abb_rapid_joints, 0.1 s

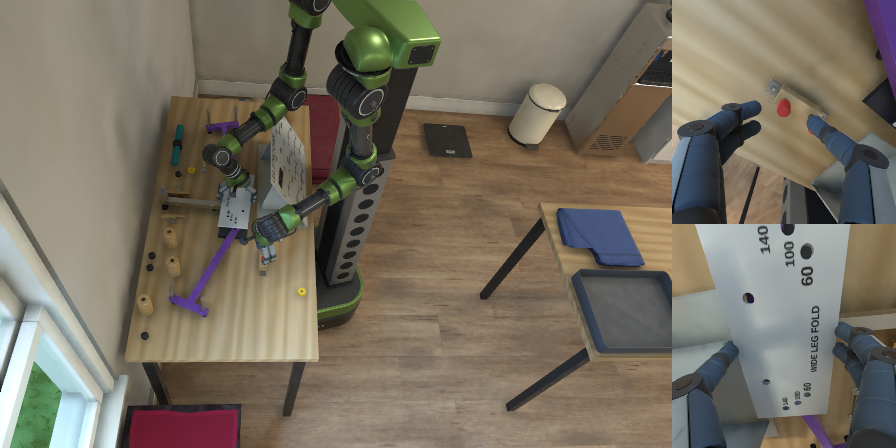R joints -30 1 80 29 -107 51, 343 -10 887, 2 -1 -100, 95 -32 2, 98, tips 0 -57 146, 12 59 147, -12 59 147. L joints 20 -22 104 36 -89 78, 308 247 900, -1 7 -100, 20 -98 -7, 48, tips 0 33 145, 12 -32 147, -12 -32 147. Torso joints 831. Base. Camera 579 1161 2446, -29 -51 -81, -94 31 15
T_ROB_R: MoveAbsJ [-30.5,1.1,80.5,29.4,-107.3,51.4], vmax, fine, tool0;
T_ROB_R: g_MoveTo 98.2;
T_ROB_R: Set_thumb [0.0,-56.6,145.7];
T_ROB_R: Set_index [11.5,58.7,147.0];
T_ROB_R: Set_middle [-11.5,58.7,146.8];
T_ROB_L: MoveAbsJ [20.3,-21.8,104.1,35.7,-88.8,78.5], vmax, fine, tool0;
T_ROB_L: g_MoveTo 47.7;
T_ROB_L: Set_thumb [0.0,32.9,145.2];
T_ROB_L: Set_index [11.5,-31.7,146.6];
T_ROB_L: Set_middle [-11.5,-32.0,146.5];
Set_torso [831.5];
Set_base [0.0,0.0,0.0];

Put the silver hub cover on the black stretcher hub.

T_ROB_R: MoveAbsJ [-30.3,1.1,80.7,29.4,-107.5,51.4], vmax, fine, tool0;
T_ROB_R: g_MoveTo 83.3;
T_ROB_R: Set_thumb [0.0,-17.1,141.7];
T_ROB_R: Set_index [11.5,25.9,146.1];
T_ROB_R: Set_middle [-11.5,24.8,145.8];
T_ROB_L: g_MoveTo 47.6;
T_ROB_L: Set_thumb [0.0,33.0,145.2];
T_ROB_L: Set_index [11.5,-31.8,146.5];
T_ROB_L: Set_middle [-11.5,-31.4,146.4];
Set_base [0.0,0.1,0.0];
